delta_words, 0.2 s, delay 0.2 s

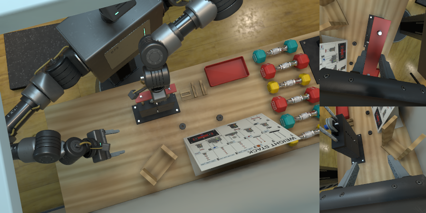R -157 1025 51, 62 77 18, 28 0 -96, 72. L -11 952 231, -2 100 -1, -28 0 96, 32. Base. Camera 1311, 0 98 18, 100 0 0

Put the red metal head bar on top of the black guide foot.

R right 0 L down 4 tipaway 0 close 31 B500500500
